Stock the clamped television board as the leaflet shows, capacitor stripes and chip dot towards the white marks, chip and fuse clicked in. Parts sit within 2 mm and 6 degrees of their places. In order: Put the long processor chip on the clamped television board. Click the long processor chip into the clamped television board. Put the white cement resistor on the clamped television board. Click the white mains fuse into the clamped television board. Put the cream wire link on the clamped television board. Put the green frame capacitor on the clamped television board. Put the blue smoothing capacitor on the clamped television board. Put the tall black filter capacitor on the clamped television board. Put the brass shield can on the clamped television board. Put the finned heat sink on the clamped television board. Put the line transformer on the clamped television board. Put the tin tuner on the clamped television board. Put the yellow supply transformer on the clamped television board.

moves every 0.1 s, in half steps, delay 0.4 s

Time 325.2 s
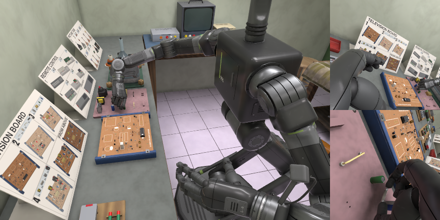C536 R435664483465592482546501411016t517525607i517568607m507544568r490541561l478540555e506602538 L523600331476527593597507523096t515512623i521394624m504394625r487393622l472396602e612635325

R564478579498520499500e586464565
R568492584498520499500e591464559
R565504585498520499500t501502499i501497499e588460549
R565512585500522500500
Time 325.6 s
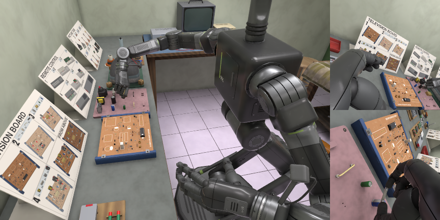C536 R442652493463592486537501407016t517525606i517568607m507544568r490541561l478540555e517594549 L523600331476527593597507523096t515512623i521394624m504394625r487393622l472396602e612635325

R557526572500520500500
R546544559501516498500
R531558539500510497500
R515560520500506500500
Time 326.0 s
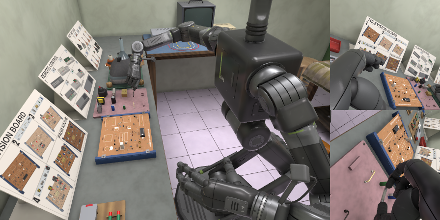C536 R456652510462592491523500403016t517525606i518568608m507544568r490541561l478540555e535586560 L523600332476527593597507523096t515512623i521394624m504394625r487393622l472396602e612635325

R504552505500504500500
R500538500
R497520500
R500508500
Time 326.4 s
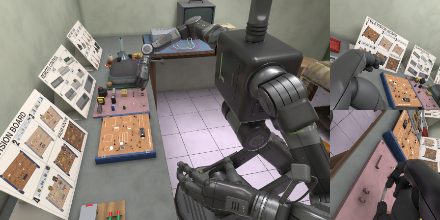C536 R463662519461592494515500401016t518525606i518568608m507544568r490541561l478540555e541583562 L523599332476527593597507523096t515512623i521394624m504394625r487393622l472396602e612635325

hold
hold
hold
hold
